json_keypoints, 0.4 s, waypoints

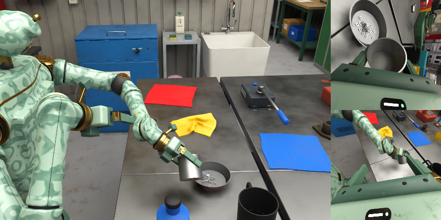R 384 -137 1212, 43 71 -56, 90 -31 30, 110. L 626 -37 967, 77 -26 -58, 34 -60 72, 79. Camera 530 -854 1634, 1 88 -47, 100 -2 -2
{"right": {"points": [332.9, -222.8, 1278.5, 325.5, -117.5, 1191.9, 442.9, -157.4, 1231.2]}, "left": {"points": [534.0, -5.4, 1036.4, 643.2, -66.8, 1002.7, 609.7, -7.4, 931.1]}}

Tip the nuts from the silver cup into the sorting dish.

{"right": {"points": [332.4, -222.7, 1278.8, 325.2, -117.4, 1192.2, 442.5, -157.3, 1231.6]}, "left": {"points": [506.1, -9.6, 1036.2, 605.0, -76.6, 990.1, 590.0, -4.4, 939.6]}}
